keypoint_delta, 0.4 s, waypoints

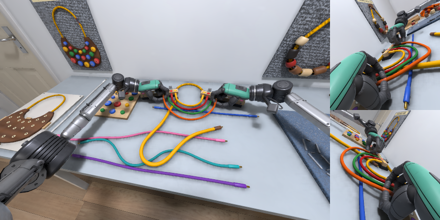R 202 361 407, -53 83 20, -72 -56 40, 0, tips 17 38 105, 19 56 108, 6 45 63, -10 43 56, -22 42 51. L -19 360 447, 58 82 -5, -81 56 -16, 0, tips 16 -38 105, 19 -56 108, 7 -45 63, -10 -43 56, -22 -42 51. Base. Head 10 27. Camera 379, -4 69 72, 100 5 0

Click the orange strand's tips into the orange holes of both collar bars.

R504500508499499501499499501t504523484i505477482m500499501r500500500l500500500 L500500509499501501499501501t505477484i506523482m500500500r500500500l500500500 B500500500 E500500
